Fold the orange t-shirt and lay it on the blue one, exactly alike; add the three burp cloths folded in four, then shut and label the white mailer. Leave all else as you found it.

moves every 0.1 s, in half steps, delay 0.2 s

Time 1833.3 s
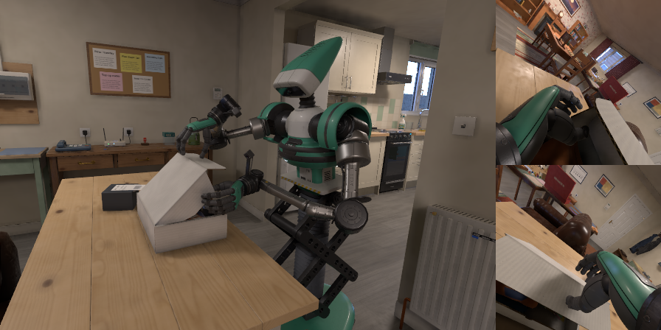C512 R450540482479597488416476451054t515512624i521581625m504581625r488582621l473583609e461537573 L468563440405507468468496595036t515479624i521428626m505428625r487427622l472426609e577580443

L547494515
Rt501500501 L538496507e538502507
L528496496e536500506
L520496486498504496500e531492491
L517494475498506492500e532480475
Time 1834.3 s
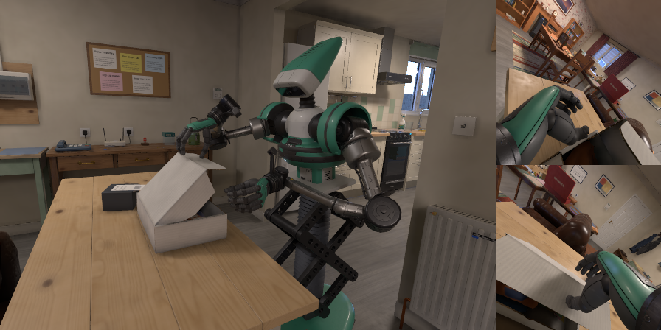C512 R450540482479597488416476451054t515512624i521581625m504581625r488582621l473583609e461538573 L486561436404514474474501597036t515479624i521428626m505428625r487428622l472426609e598573436

hold
L500500500
hold
L499498495499502497500t500495500i500506500m499504501r500505500l500505500
Rt499499500 L496496484498506492500
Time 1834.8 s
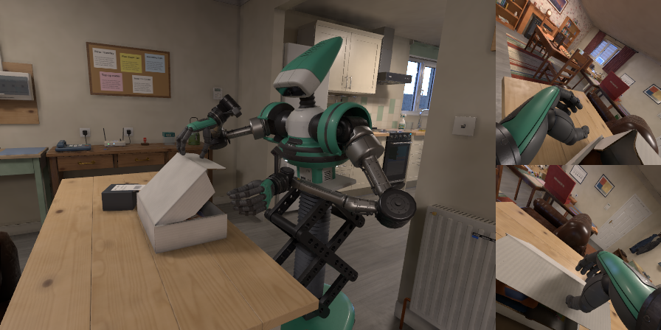C512 R450540482479597488416476451054t515513624i521581625m504581625r488582621l473583609e461537573 L488561431404517477477504597036t515479624i521428626m505427625r487428622l472426609e603568432

L493494477496510488500i500506500m500504500r500505500l500505500
L492494474494512487500t500496500i500506500m500506500r500505500l500505500
L493494473495512485500t500496500i500506500m500506500r500505500l500505500
L493494470493512484500i500506500m500505500r500505500l500505500
L490492470493512484500t500496500i500506500m500506500r500505500l500505500
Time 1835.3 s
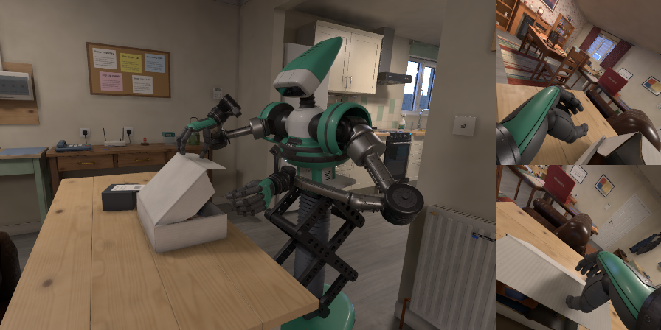C512 R450540482479597488416476451054t515512624i521581625m504581625r488582621l473583609e461537573 L487560427404524482484508598025t515474624i521435626m504432625r487433622l472432609e605562428

L490492470494512482500t499496500i500506500m500506500r500505500l500505500
L488494469493514481500t499496500i500506500r500505500l500505500
L486494468493514481500t500496500i500507500m500506500r500505500l500505500
L485492470494514480500t500495500m500506500r500505500l500505500
L484492472492516479500t500495500i500504499m500506500r500505500l500505500
